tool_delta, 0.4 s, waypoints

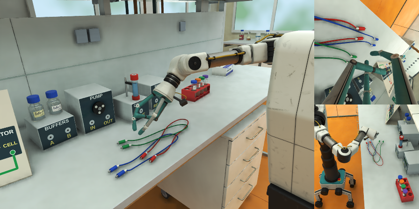R -76 384 681, -56 71 -43, -57 -71 -43, 49, tips 0 53 154, 17 10 199, -17 10 199. Camera 476, -1 38 92, 100 4 0

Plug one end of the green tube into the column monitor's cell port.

R417464518500500500499t500500500
